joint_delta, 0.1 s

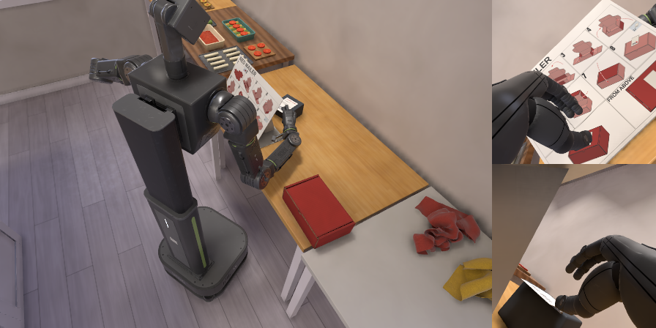R joints 2 10 -1 82 122 -40 -111, 552 -145 931, 71 52 -47, 38 28 88, 30, tips 13 18 105, 20 61 105, 5 61 105, -8 34 55, -18 33 50. L joints -10 72 -31 134 -8 -15 59, 382 169 980, 38 -32 -87, -67 56 -50, 24, tips 13 -19 104, 17 -54 105, 4 -58 105, -10 -57 102, -24 -59 92. Torso joints 829. Base. Camera -488 -622 1884, 53 36 -77, 57 -82 1

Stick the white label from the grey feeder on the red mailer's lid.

R500500500499500499500501t500500500i500500500m500500500r500500499l500500500 L500500500500500500500493t500496500i500505500m500505500r500504500l500505500 B500500500
